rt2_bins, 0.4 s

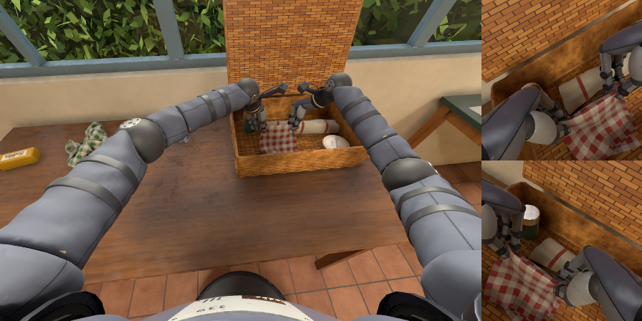R 684 -203 103, -25 23 -94, 95 24 -19, 0, tips 14 38 124, 21 51 126, 4 52 125, -12 46 121, -27 69 109. L 672 -90 104, -19 -29 -94, -98 2 19, 0, tips 14 -37 125, 21 -50 126, 4 -54 125, -12 -47 121, -27 -49 109. Base. Head 0 52. Camera 126 0 594, 62 0 -79, 0 -100 0

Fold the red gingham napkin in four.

0 139 129 165 133 110 128 255 128 128 128 128 128 128 128 128 128 128 128 128 128 128 128 139 129 165 128 110 128 255 128 128 128 128 128 128 128 128 128 128 128 128 128 128 128 128 128 128 128 128
